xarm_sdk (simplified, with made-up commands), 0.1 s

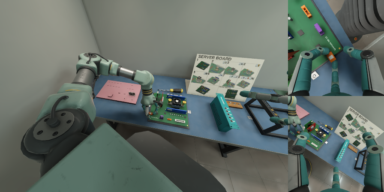R 456 -131 372, 60 54 -60, 60 -79 -11, 142, tips 0 -82 147, 71 41 147, -71 41 147. L 368 218 33, -23 -33 -92, -88 -34 34, 41, tips 0 31 147, 22 -15 145, -23 -17 145. Base. Head 38 48. Camera 88 49 579, 52 41 -75, 61 -79 0
right.set_servo_cartesian([456.1, -130.5, 372.2, -169.7, -52.5, 29.0])
right.set_gripper_position(850)
right.move_thumb(0.0, -81.8, 146.7)
right.move_index(70.7, 40.8, 146.7)
right.move_middle(-70.7, 40.8, 146.7)
left.set_servo_cartesian([367.7, 217.7, 33.3, 159.8, -12.2, -64.2])
left.set_gripper_position(246)
left.move_thumb(0.0, 30.5, 146.7)
left.move_index(21.6, -15.5, 144.6)
left.move_middle(-22.8, -17.4, 145.5)
base.move(0.0, 0.0, 0.0)
head.move(37.8, 48.2)

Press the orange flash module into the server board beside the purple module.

right.set_servo_cartesian([456.3, -130.5, 372.2, -169.7, -52.5, 29.1])
left.set_servo_cartesian([367.7, 217.6, 33.2, 159.7, -12.3, -64.2])
left.set_gripper_position(252)
left.move_thumb(0.0, 30.6, 146.6)
left.move_index(23.6, -15.5, 145.6)
left.move_middle(-23.6, -16.3, 146.1)
